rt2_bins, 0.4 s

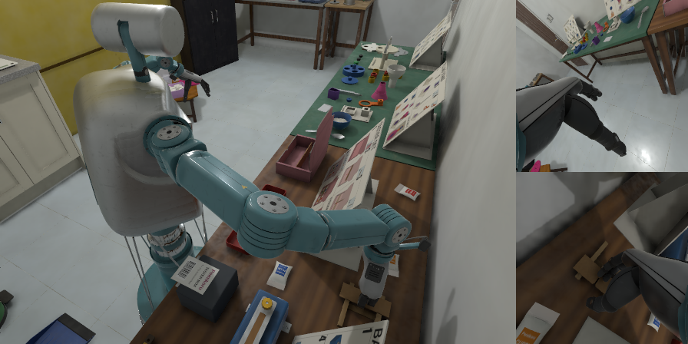R 394 -626 51, 35 23 -91, -76 -49 -43, 48, tips 15 16 124, 22 78 126, 4 78 125. L 348 448 138, 0 0 -100, -100 0 0, 96, tips 15 12 123, 21 -106 124, 4 -106 125. Base. Camera -34 -829 772, 37 67 -65, 87 -50 -2

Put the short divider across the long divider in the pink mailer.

0 128 127 121 128 128 128 129 128 128 128 128 128 128 128 128 128 128 128 128 128 128 128 0 128 128 128 128 128 128 128 128 128 128 128 128
